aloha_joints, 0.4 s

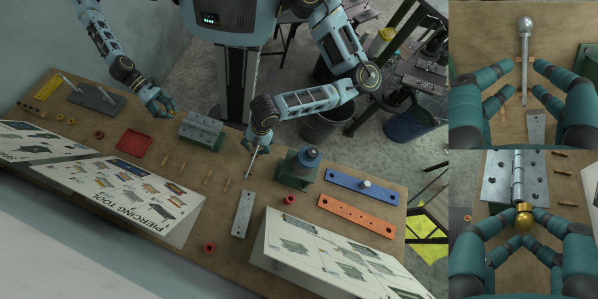R joints 10 86 -45 130 108 -25 14, 359 -162 902, 26 73 -63, 96 -13 25, 13, tips 19 -13 131, 19 16 131, -19 5 129, -19 -7 129. L joints 44 50 -58 117 -117 97 140, 404 188 883, 0 0 -100, 13 99 0, 22, tips 19 19 131, 19 -19 131, -19 -19 131, -19 19 131. Torso joints 720. Base. Camera 732 183 1558, -39 -14 -91, -26 96 -4
[0.772, 0.869, -1.013, 2.044, -2.050, 1.696, 2.438, 0.19, 0.019, 0.019, 0.131, 0.019, -0.019, 0.131, -0.019, -0.019, 0.131, -0.019, 0.019, 0.131, 0.178, 1.504, -0.789, 2.271, 1.883, -0.435, 0.251, 0.11, 0.019, -0.013, 0.131, 0.019, 0.016, 0.131, -0.019, 0.005, 0.129, -0.019, -0.007, 0.129, 0.720, 0.000, 0.000, 0.000]

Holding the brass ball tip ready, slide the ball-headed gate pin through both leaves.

[0.770, 0.868, -1.013, 2.042, -2.051, 1.696, 2.437, 0.19, 0.019, 0.019, 0.131, 0.019, -0.019, 0.131, -0.019, -0.019, 0.131, -0.019, 0.019, 0.131, 0.147, 1.418, -0.828, 2.199, 1.817, -0.424, 0.250, 0.00, 0.019, -0.004, 0.127, 0.019, -0.001, 0.124, -0.019, -0.002, 0.125, -0.019, 0.000, 0.126, 0.720, 0.000, 0.000, 0.000]
